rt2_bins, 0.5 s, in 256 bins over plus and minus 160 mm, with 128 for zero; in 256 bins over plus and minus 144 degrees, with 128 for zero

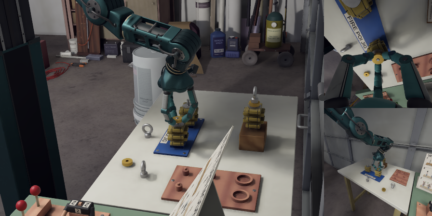R 523 17 95, 0 -1 -100, 78 -62 0, 23, tips 0 -20 151, 17 10 152, -17 10 152. Base. Camera 1071 -977 647, -47 78 -42, 87 49 -5

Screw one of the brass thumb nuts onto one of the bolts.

0 127 128 128 128 128 75 241 128 128 128 128 128 128 128 128 128 128 128 128
